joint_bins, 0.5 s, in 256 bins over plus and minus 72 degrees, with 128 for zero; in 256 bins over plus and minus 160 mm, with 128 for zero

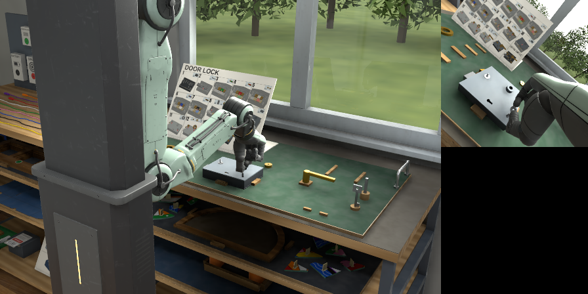R joints 9 -10 121 11 -76 -15, 495 -7 66, 0 1 -100, 99 13 1, 3, tips 22 40 129, 24 70 130, 8 53 77, -13 51 67. Torso joints 748. Base. Camera -800 -758 735, 78 51 -37, 55 -83 1

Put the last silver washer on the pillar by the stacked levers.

129 126 128 128 130 127 0 128 128 128 128 128 128 128 128 128 128 128 128 128 128 128 128
